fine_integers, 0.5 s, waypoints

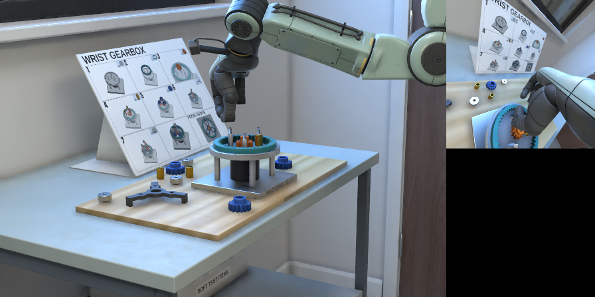R 528 124 140, 5 -3 -100, 76 -65 6, 10, tips 22 35 129, 23 77 130, 8 53 89, -13 48 79. Camera -422 1288 451, 62 -75 -24, -78 -63 -2
52806,12375,14045,28050,12979,415,1041,2217,3518,12878,2350,7659,13035,817,5277,8887,-1324,4809,7938

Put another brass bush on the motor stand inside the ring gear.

64519,18998,5619,28297,12320,357,1067,2225,3526,12881,2344,7659,13037,815,5287,8964,-1326,4806,7949
